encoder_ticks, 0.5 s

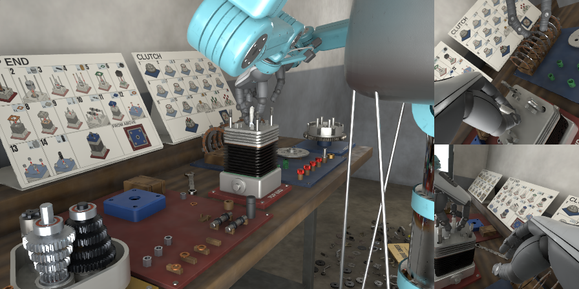R joints 50 4 -28 35 79 -71 -54, 515 -29 210, -32 39 -86, 52 84 19, 21, tips 15 29 125, 21 65 125, 4 65 125. L joints 26 27 -60 109 1 -81 66, 411 111 175, 0 0 -100, -100 -6 0, 2, tips 20 -35 124, 16 -59 125, 6 -45 63. Torso joints 513. Base. Camera -312 704 340, 80 -55 -23, -57 -82 -1
2615,2089,1734,2444,2947,1238,1437,21,15,29,125,21,65,125,4,65,125,2343,2360,1371,3289,2065,1124,2798,2,20,-35,124,16,-59,125,6,-45,63,513,0,0,2048

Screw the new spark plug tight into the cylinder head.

2614,2089,1734,2445,2947,1238,1437,21,16,29,124,21,65,125,4,65,125,2343,2361,1370,3290,2067,1125,2797,7,20,-32,124,15,-63,126,6,-45,63,513,0,0,2048
